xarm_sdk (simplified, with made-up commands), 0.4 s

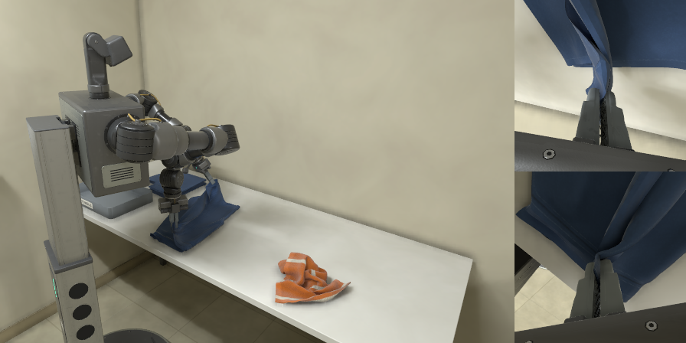R 284 -3 81, 0 0 -100, 98 -19 0, 3. L 593 219 127, 45 -31 -84, 14 95 -27, 4. Base. Camera -267 -1270 850, 57 74 -36, 80 -60 4
right.set_servo_cartesian([284.3, -2.5, 81.1, 179.8, 0.1, 78.8])
right.set_gripper_position(26)
left.set_servo_cartesian([593.0, 219.1, 127.4, -161.9, 28.1, -179.8])
left.set_gripper_position(30)
base.move(0.0, 0.0, 0.0)

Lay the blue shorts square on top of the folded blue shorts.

right.set_servo_cartesian([276.5, 13.8, 64.6, 179.8, 0.1, 89.2])
right.set_gripper_position(0)
left.set_servo_cartesian([582.7, 246.2, 97.1, -161.9, 28.1, -185.3])
left.set_gripper_position(0)
